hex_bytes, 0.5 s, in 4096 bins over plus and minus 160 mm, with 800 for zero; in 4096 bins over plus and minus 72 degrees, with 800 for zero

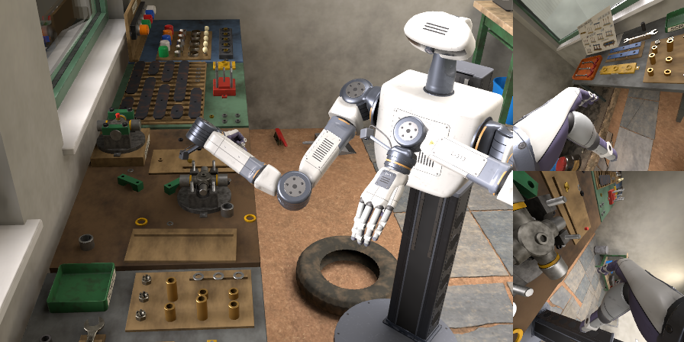R -41 936 1585, 66 75 2, -3 0 100, 96, tips 15 -12 123, 23 102 126, 6 106 125, -10 40 66, -21 39 59. L 265 783 1042, 0 100 0, 66 0 75, 96, tips 15 12 123, 21 -106 124, 4 -106 125, -13 -107 122, -28 -104 102. Base. Camera 1085, 0 52 85, 100 -1 0

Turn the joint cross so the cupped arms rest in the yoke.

97680E71976F8A96D63D78008C781A80475280F800747801800800800800800800800800800800800800000800800800800800800800800800800800800800800800800800800
